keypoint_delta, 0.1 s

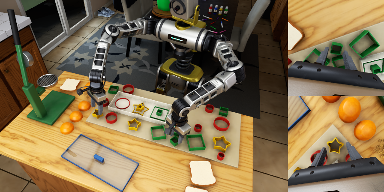R -261 847 781, -13 99 -11, -63 0 77, 64. L 148 850 595, 0 100 0, -60 0 80, 46. Base. Camera 1843, 0 69 72, 100 1 0

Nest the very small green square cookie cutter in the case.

R500500500 L500502500499499500499499500 B500500500
